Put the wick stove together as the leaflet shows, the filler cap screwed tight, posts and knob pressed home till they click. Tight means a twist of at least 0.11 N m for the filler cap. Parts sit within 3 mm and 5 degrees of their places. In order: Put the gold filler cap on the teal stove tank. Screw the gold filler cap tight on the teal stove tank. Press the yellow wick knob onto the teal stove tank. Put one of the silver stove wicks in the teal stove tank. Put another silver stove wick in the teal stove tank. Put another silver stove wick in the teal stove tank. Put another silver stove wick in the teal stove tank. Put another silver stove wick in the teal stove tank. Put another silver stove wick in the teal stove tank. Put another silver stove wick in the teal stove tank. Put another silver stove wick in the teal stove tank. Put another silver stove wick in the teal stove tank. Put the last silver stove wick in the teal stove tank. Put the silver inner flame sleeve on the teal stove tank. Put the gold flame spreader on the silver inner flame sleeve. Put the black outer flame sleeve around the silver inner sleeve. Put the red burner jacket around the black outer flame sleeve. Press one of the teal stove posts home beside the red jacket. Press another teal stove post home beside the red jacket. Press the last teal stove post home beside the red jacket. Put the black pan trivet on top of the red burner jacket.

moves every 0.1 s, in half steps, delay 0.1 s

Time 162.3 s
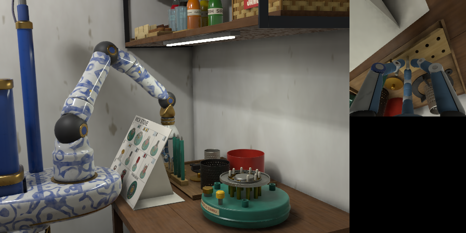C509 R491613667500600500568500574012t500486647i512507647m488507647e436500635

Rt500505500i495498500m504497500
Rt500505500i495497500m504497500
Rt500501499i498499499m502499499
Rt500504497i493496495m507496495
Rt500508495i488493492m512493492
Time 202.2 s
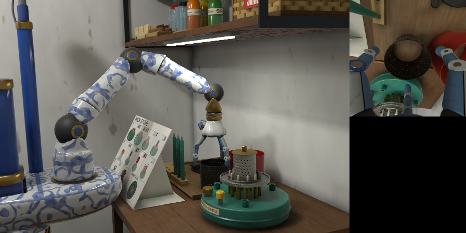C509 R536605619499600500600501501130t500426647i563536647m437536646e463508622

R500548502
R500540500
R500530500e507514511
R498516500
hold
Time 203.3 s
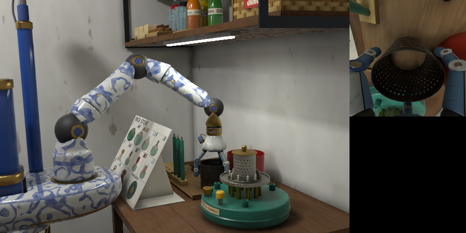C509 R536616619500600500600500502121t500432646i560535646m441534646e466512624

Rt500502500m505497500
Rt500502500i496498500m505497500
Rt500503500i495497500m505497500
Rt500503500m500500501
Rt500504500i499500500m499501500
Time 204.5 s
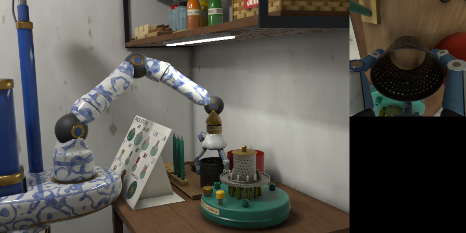C509 R536611619500600500600500502107t500437647i554531647m448530647e463509622

R475424438503504492500
R472428423503504490500
R472432419505506490500
R473432417505508490500
R477432416505508488500
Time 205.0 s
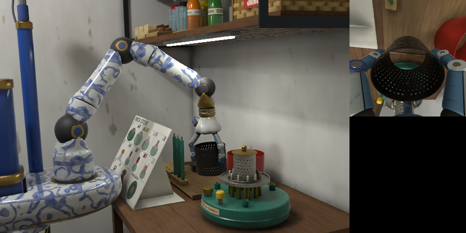C509 R530593601508600504600492498107t500437647i554531647m448530647e451494610

R479434414505506486500
R483436414505506486500
R487436413505508486500
R493438411507508489500
R498440407507506489500
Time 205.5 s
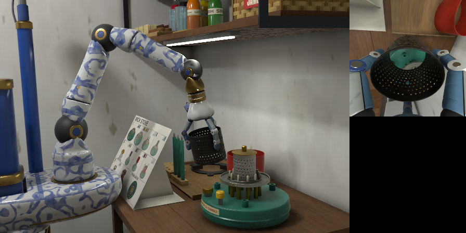C509 R526575579521597508597480490107t500437647i554531647m448530647e440486596

R508444406505506488500i478486499m523488499
R516450405505506490500e522506482
R527464416502504494500
R539480437502502496500
R533492461
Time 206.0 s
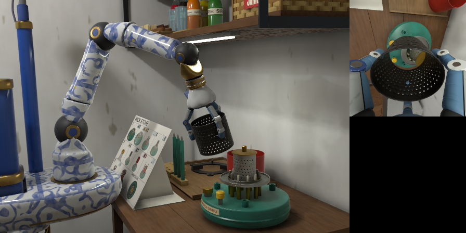C509 R530563556529595512595473485107t500437647i554530647m448530647e446488590

R518498481
hold
hold
hold
R517504507
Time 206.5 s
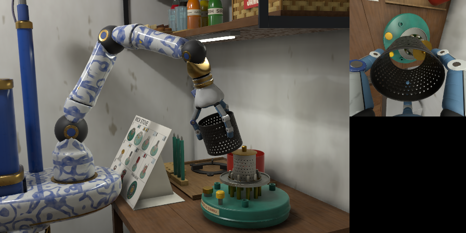C509 R534563552530595512595472485107t500437647i554530647m448530647e449489590

R537510513
R549516516
R551518518500500502500
R549520520498500504500
R549526520498500506500
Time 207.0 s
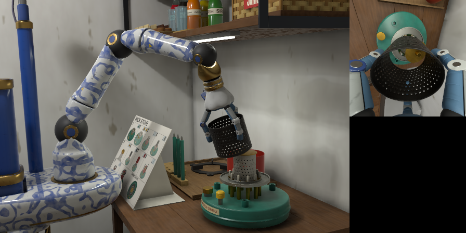C509 R544566556528595512595474485107t500437647i554530647m448530647e459495591

R543534516495500514500
R535540513492500521500
R527546512488500527500
R519544510488500529500
R514534505490500523500
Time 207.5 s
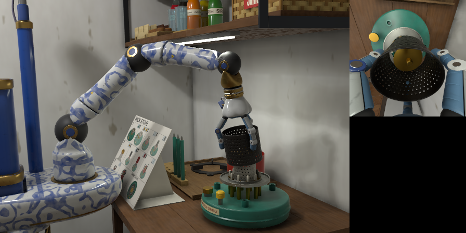C509 R553577560511599505599490486107t500437647i554530647m448530647e475510592

R508522503493500517500
R502510500
hold
hold
hold
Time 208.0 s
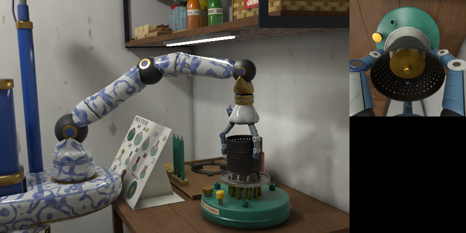C509 R554581560500600500599500486107t500437647i554530647m448530647e479516591

R500512500
R500526500
R500530500
R500524500
R498518500
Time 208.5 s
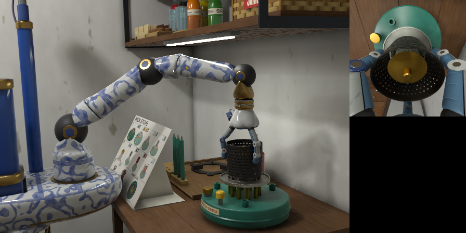C509 R554586560500600500599500487107t500437647i554530647m448530647e480517592

R498516500
R500510500
hold
hold
hold
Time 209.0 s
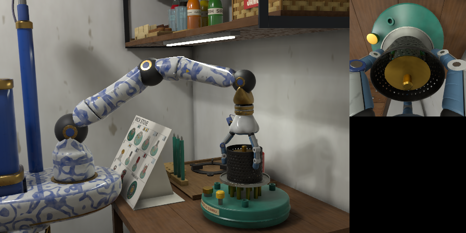C509 R554589560500600500599500487108t500437647i554530647m448530647e480517592

Rt501513501i481488500m519489500
Rt501498501i497498502m502499502
Rt501475494i521512496m483510497
Rt500462486i537522485m466520488
Rt500463482m464521484
Rt500478487i521513486m476514486
Rt500490492i510507491m486508489
Rm493504494
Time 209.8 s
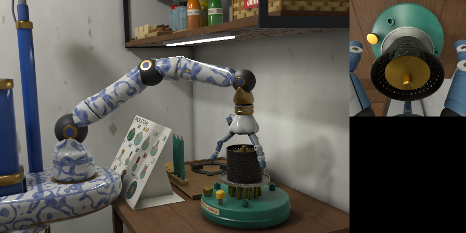C509 R554589560500600500599500487142t500398634i591553632m410552633e480517592

Rt500495495
Rt500498498
Rt500500499i500499501m500501500
R500484500t500506505i494496504m506496504
R500460500t500512509i489493508m511493508e498498500
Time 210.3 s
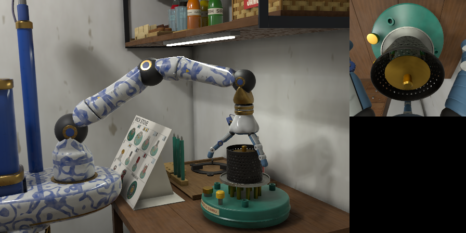C509 R554588560500600500599500487142t500393628i592553631m408553631e480517592

R498442500t500512510i490494508m511494508
R498436500t500506505i496498503m504498503
R515448511500504500500t500504503i496498503m503498503
R539470533502508500500t500503501i493496504m505497503
R558500557502514498500t500512505i481489509m518490508
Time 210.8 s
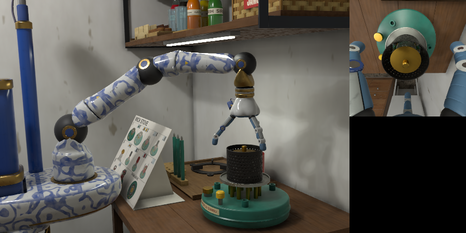C509 R558575563500600500599500484142t500405638i581547639m418547639e481519589

R562522575502520494500t500502501i496497502m505497502
R559532587503526492500t500508504i488493505m512493506
R552536595505532492500t500500502i506503498m495503499
R542536600505534492500t500495498i510506495m491505495
R534534605505536492500t500493497m489506494
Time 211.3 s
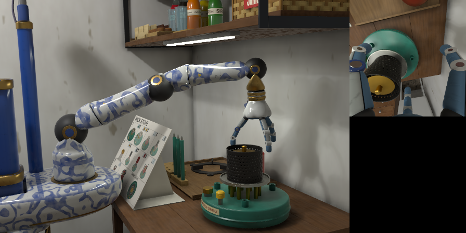C509 R572582586506600502592496460142t500410642i575543643m425543643e488532593

R523532608506538495500
R515532608506538495500
R507528609506536497500
R497524612506534497500
R489522609506530498500
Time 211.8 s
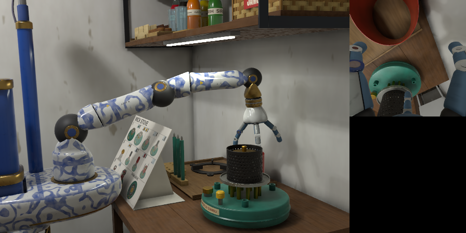C509 R575590614510599503573495432142t500406639i581547639m419547639e488537606

R479520609504526498500
R476524596504520498500
R476526578502512500500e475496558
R482520549e485504539
R492510521
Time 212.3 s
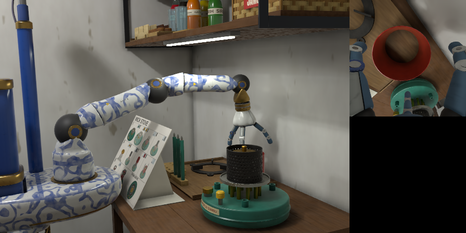C509 R569596637511599503561496421142t500406639i581547639m419547639e482536621

hold
hold
R500502500
R498520500
R496540500
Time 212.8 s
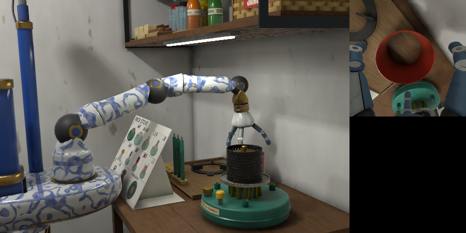C509 R569598637511599504562496421142t500406639i582547639m419547639e482536622

R498544502
R500534500
R500518498
hold
hold
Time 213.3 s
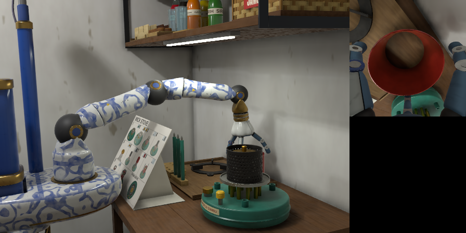C509 R568606637511599504562496421142t500406639i582547639m419547639e481537624

hold
Rt500505503i497499502m502499502
Rt500507504i496497503m504498503
Ri496497503m504498503
Rt500504502i496498503m505498503
Ri496498503m504498503
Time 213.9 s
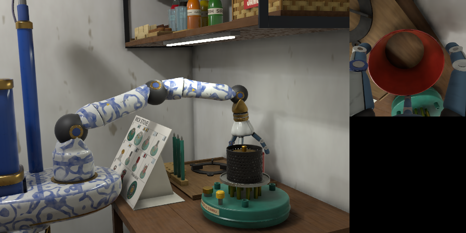C509 R568606637511599504562496421142t500413643i577544642m423545642e481537624

Rt500502501i496498503m504498503
Rt500501501i496498503m504498503
Rt500502502i495497503m505497503
Rt500503502i495497502m505497502
Rt500502501i499499501m501499501
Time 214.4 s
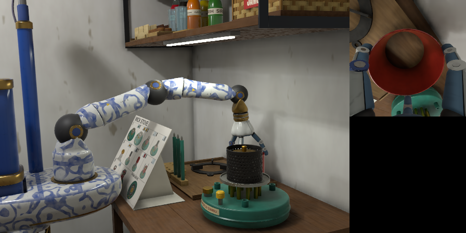C509 R568605637511599504562496421142t500415645i573542646m427542646e481537624

Rt500506502i490494504m509494504
Rt500513504i480488506m519488506
R500496500t500519505i471483507m528484507
R498476500t500518505
R492452497m524487506
R467434483502496496500
R438432469502490494500
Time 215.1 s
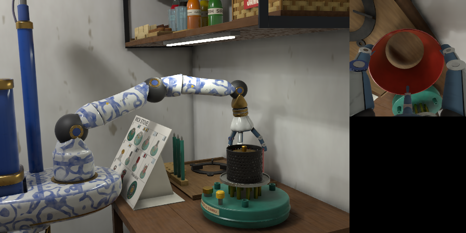C509 R566598636512599505562496422142t500418646i570541647m431539647e478530625

R417434457501486492500
R414440449501482490500e405390504
R418444443499480490500e411402487
R421444437499478490500e416412467
R425442434499476490500
